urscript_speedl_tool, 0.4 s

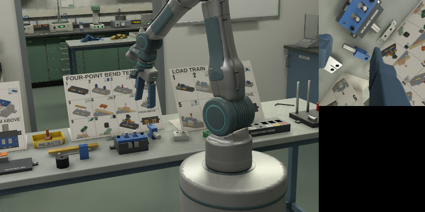R -98 433 1646, -21 94 26, -61 -34 72, 66. Base. Camera 637, -1 28 96, 100 4 0

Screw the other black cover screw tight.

halt
